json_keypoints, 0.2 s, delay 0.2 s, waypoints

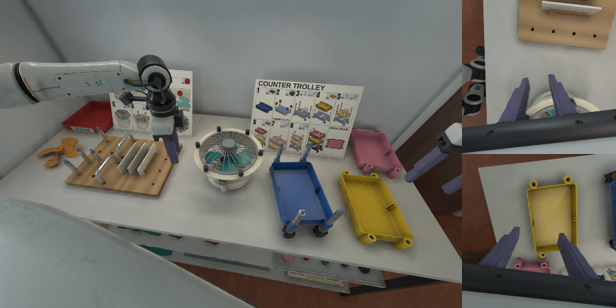R 588 -356 199, 0 0 -100, 0 100 0, 75. L 424 346 174, -3 5 -100, 88 48 0, 38. Base. Head 23 48. Camera 142 31 599, 62 26 -74, 39 -92 0
{"right": {"points": [588.1, -356.5, 318.7, 587.6, -403.6, 198.5, 587.7, -308.2, 198.9]}, "left": {"points": [427.1, 339.9, 293.5, 449.0, 359.7, 173.7, 398.3, 332.0, 173.8]}, "base": [0.0, 0.0, 0.000], "head": [0.401, 0.837]}

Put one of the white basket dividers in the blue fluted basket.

{"right": {"points": [587.2, -356.6, 319.2, 586.7, -403.8, 199.0, 586.7, -308.4, 199.3]}, "left": {"points": [442.5, 482.5, 243.7, 442.3, 512.5, 124.0, 440.3, 454.8, 123.5]}, "base": [0.1, 0.3, 0.001]}
